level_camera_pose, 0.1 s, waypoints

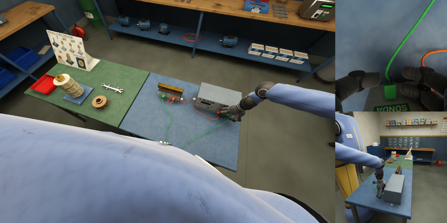R 467 822 360, -6 100 4, -89 -7 45, 32, tips 0 -28 159, 15 26 160, -15 26 160. Base. Camera 864, -1 89 45, 100 1 0
R617706340494600504411493545032t500500500i500500500m500500500 B500500500

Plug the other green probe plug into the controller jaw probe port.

R617701340494600504411493544033t500500501i500501499
